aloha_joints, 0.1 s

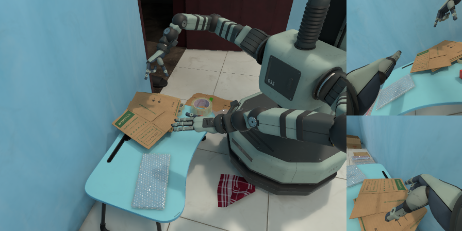R joints 132 95 65 109 56 -8 -45, 474 -382 454, 17 57 -81, 97 -23 4, 60, tips 13 -11 103, 13 88 104, 5 37 62, -8 34 55. L joints 115 34 59 123 14 25 -37, 471 -35 414, 7 -48 -87, -83 45 -32, 25, tips 47 -87 63, 23 -121 81, 3 -129 85, -15 -122 82. Torso joints 138. Camera 792 512 1065, -29 -68 -67, -89 45 -7
[2.010, 0.585, 1.023, 2.139, 0.248, 0.437, -0.645, 0.32, 0.047, -0.087, 0.063, 0.023, -0.121, 0.081, 0.003, -0.129, 0.085, -0.015, -0.122, 0.082, 2.312, 1.655, 1.137, 1.904, 0.971, -0.146, -0.783, 0.75, 0.013, -0.011, 0.103, 0.013, 0.088, 0.104, 0.005, 0.037, 0.062, -0.008, 0.034, 0.055, 0.138]

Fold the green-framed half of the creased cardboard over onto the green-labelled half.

[1.937, 0.531, 0.974, 2.077, 0.177, 0.422, -0.859, 0.32, 0.047, -0.087, 0.063, 0.023, -0.122, 0.080, 0.003, -0.129, 0.086, -0.015, -0.121, 0.082, 2.254, 1.612, 1.070, 1.816, 0.911, -0.203, -0.970, 0.74, 0.013, -0.010, 0.103, 0.014, 0.089, 0.104, 0.005, 0.036, 0.063, -0.008, 0.034, 0.055, 0.138]
